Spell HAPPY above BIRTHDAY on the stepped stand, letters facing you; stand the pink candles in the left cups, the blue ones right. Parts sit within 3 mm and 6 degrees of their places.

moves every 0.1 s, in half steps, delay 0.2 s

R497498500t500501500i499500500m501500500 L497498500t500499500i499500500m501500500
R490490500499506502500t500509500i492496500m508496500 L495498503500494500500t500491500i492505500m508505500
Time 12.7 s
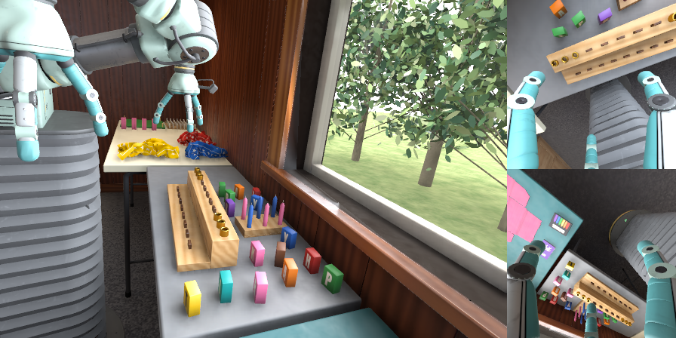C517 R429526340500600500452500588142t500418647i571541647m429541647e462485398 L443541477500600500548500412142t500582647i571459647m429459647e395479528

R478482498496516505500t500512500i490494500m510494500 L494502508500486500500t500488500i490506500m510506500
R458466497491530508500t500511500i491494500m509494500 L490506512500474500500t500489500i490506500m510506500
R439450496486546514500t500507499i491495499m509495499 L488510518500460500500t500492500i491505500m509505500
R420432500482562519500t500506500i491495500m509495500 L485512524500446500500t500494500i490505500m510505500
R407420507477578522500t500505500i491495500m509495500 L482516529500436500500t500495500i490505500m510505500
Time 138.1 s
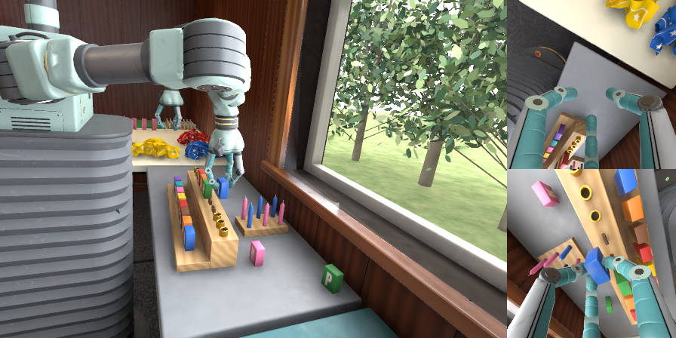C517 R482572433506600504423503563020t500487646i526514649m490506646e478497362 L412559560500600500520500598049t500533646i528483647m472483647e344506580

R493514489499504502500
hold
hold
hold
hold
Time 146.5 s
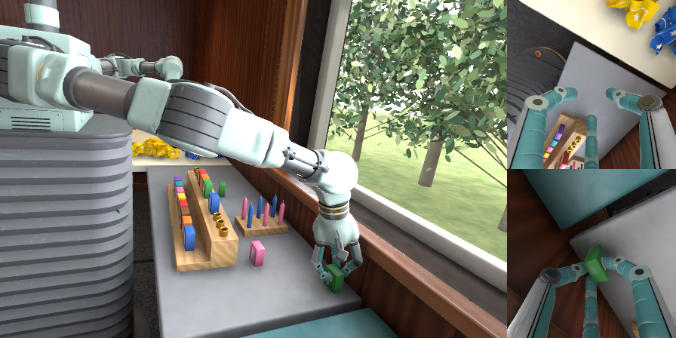C517 R553598388527596512422515560022t500486647i525514649m488506647e476519353 L412559560500600500520500598049t500533646i528483647m472483647e344506580

hold
R494478498
R486458499
R466432511499502502500
R442420527499502504500
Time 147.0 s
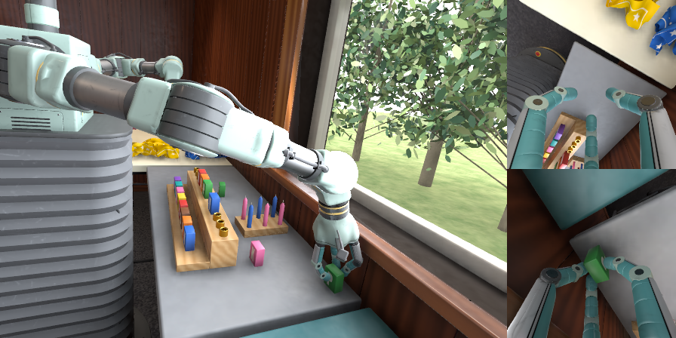C517 R553597388527596512422515560021t500487646i525515649m489507647e475517352 L412559560500600500520500598049t500533646i528483647m472483647e344506580

R418418547498504506500
R404422561496504507500
R396430570495504509500
R392438575497504510500e496448499
R391444576497504510500
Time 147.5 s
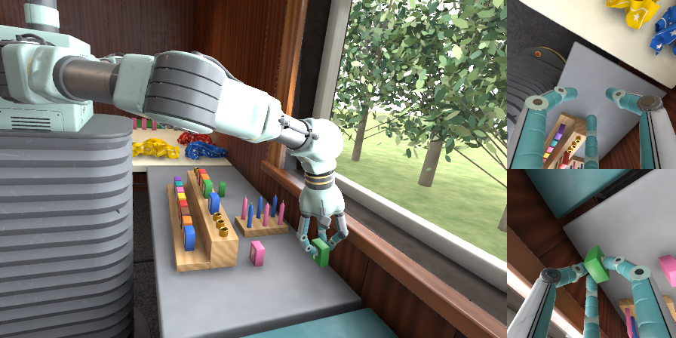C517 R540582395524597510423513562021t500487646i525515649m489507647e472506345 L412559560500600500520500598049t500533646i528483647m472483647e344506580

R390448578497502510500
R389450579497502510500
R389452582497502510500
R389454582497504510500
R389458582497504510500
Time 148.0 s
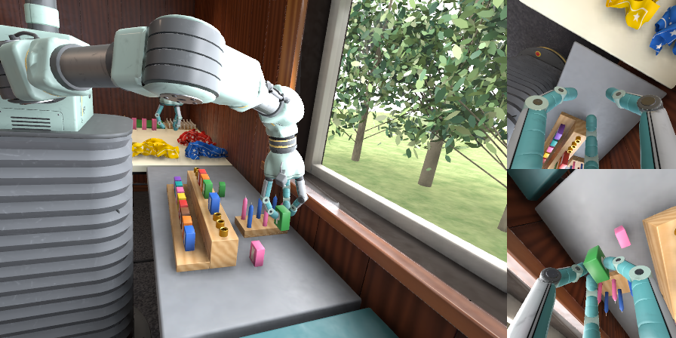C517 R518572411518598507423510563021t500487646i525515649m489507647e473498348 L412559560500600500520500598049t500533646i528483647m472483647e344506580

R388462584498504509500
R386464583498504509500e519472565
R386468583497504510500e520472573
R388474584497502510500e521476582
R390486581497502510500e520484589
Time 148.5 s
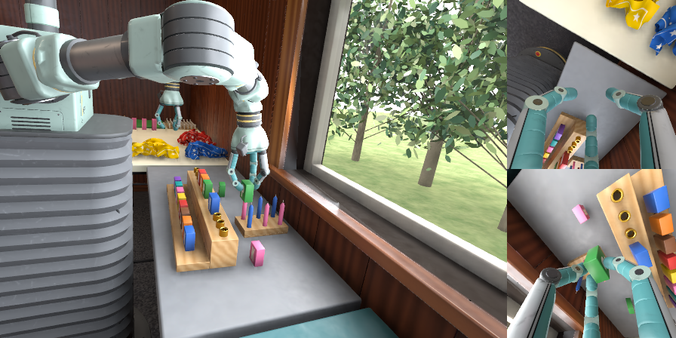C517 R498565426513599505424507565021t500487646i525515649m489507647e475493355 L412559560500600500520500598049t500533646i528483647m472483647e344506580

R401502574498502509500
R427526551
R459546528
R482558509
R494560501
